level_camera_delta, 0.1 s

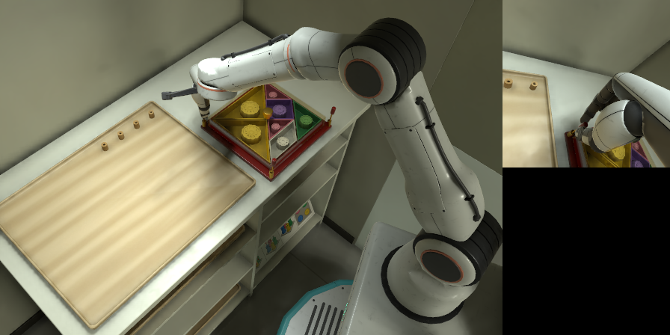R -87 959 884, -1 100 6, -18 -6 98, 0, tips 22 53 176, 23 83 178, 9 64 89, -14 61 79, -31 59 72. Base. Camera 1044, 4 81 58, 100 -4 0

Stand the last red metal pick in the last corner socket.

R500501500500500500501t500499500i500501500m500500500r500500500l501499500
